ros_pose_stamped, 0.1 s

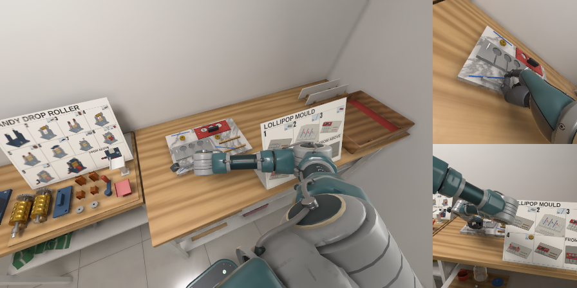R 487 -217 29, -1 -2 -100, 91 -43 0, 0, tips 33 78 94, 29 110 121, 6 41 64, -10 38 59, -22 38 55. Base. Head -34 51. Camera 116 -47 700, 52 -35 -78, -56 -83 0
pose: {position: {x: 0.4868, y: -0.2167, z: 0.0285}, orientation: {x: 0.844, y: 0.536, z: -0.009, w: 0.006}}
gripper: {position: 0.0000}
thumb: {thumb_x: 0.0329, thumb_y: 0.0779, thumb_z: 0.0944}
index: {index_x: 0.0287, index_y: 0.1104, index_z: 0.1211}
middle: {middle_x: 0.0055, middle_y: 0.0407, middle_z: 0.0642}
ring: {ring_x: -0.0098, ring_y: 0.0376, ring_z: 0.0586}
little: {little_x: -0.0217, little_y: 0.0376, little_z: 0.0546}
base: {forward: 0.0000, left: 0.0000, turn_left: 0.000}
head: {pan: -0.595, tilt: 0.889}

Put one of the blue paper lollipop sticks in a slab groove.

pose: {position: {x: 0.4867, y: -0.2157, z: 0.0359}, orientation: {x: 0.844, y: 0.536, z: -0.009, w: 0.005}}
thumb: {thumb_x: 0.0325, thumb_y: 0.0782, thumb_z: 0.0943}
index: {index_x: 0.0291, index_y: 0.1100, index_z: 0.1214}
middle: {middle_x: 0.0055, middle_y: 0.0407, middle_z: 0.0641}
ring: {ring_x: -0.0099, ring_y: 0.0375, ring_z: 0.0585}
little: {little_x: -0.0215, little_y: 0.0377, little_z: 0.0545}
base: {forward: -0.0001, left: -0.0001, turn_left: 0.000}
